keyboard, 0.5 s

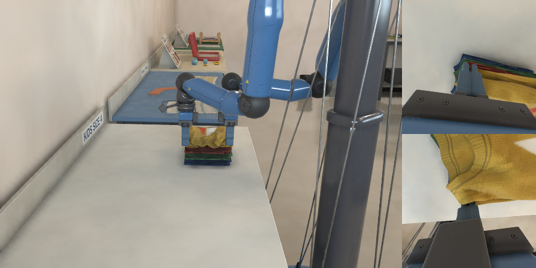R 117 522 1490, 0 100 -9, 1 9 100, 3. L -49 522 1478, 0 100 -7, 0 7 100, 4. Base. Camera 605, 1 31 95, 100 -2 0

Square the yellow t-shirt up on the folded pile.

R> f1 s3 z17 L> f1 s3 k1 z14
